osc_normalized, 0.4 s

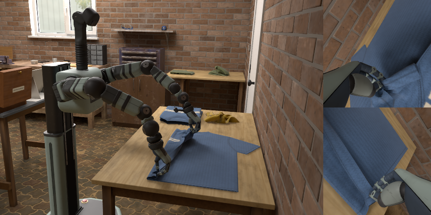R 580 -339 838, -32 0 -95, 95 2 -32, 0, tips 13 35 103, 15 48 105, 3 46 104, -10 43 102. L 665 127 868, -12 3 -99, -96 25 12, 0, tips 12 -42 101, 23 -42 104, 2 -47 105, -10 -41 103. Base. Camera 849 -1475 1438, -22 94 -26, 97 23 2

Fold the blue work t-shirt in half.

[0.021, 0.001, -0.067, -0.002, 0.049, 0.001, 1.00, 0.000, 0.000, 0.000, 0.000, 0.000, 0.000, 0.000, 0.000, 0.000, 0.000, 0.000, 0.000, 0.053, -0.001, -0.185, 0.010, 0.026, -0.083, 1.00, 0.000, 0.000, 0.000, 0.000, 0.000, 0.000, 0.000, 0.000, 0.000, 0.000, 0.000, 0.000, 0.000, 0.000, 0.000]
